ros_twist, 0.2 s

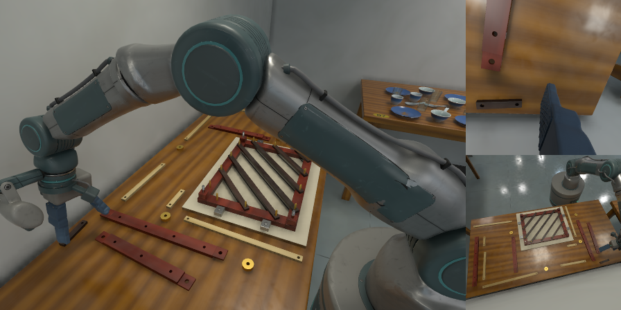R 729 -165 92, 15 17 -97, 46 86 22, 90. Base. Camera 366 227 576, -3 -83 -56, -100 3 2

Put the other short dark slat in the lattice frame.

twist: {linear: {x: 0.159, y: -0.104, z: -0.125}, angular: {x: -0.14, y: -0.04, z: 0.61}}
gripper: {position: 0.090}
cmd_vel: {linear: {x: 0.000, y: 0.000}, angular: {z: 0.00}}
